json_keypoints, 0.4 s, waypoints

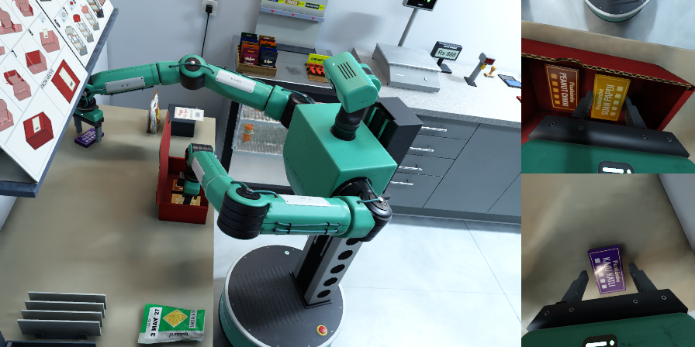R 777 -485 25, 0 -1 -100, 72 -69 0, 78. L 494 -95 30, 12 -4 -99, 28 96 0, 54. Base. Camera 760 819 1052, -37 -65 -66, -93 32 20
{"right": {"points": [777.4, -483.9, 144.6, 741.9, -450.9, 24.5, 812.2, -518.5, 24.7]}, "left": {"points": [479.2, -90.4, 149.4, 504.7, -59.8, 30.3, 483.6, -131.0, 30.7]}, "base": [0.0, 0.0, 0.000]}

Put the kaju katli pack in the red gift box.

{"right": {"points": [777.4, -484.1, 132.6, 750.8, -459.6, 12.5, 803.3, -509.7, 12.6]}, "left": {"points": [479.0, -90.6, 137.4, 506.6, -52.4, 18.3, 481.8, -138.4, 18.6]}, "base": [-0.5, 0.2, 0.000]}
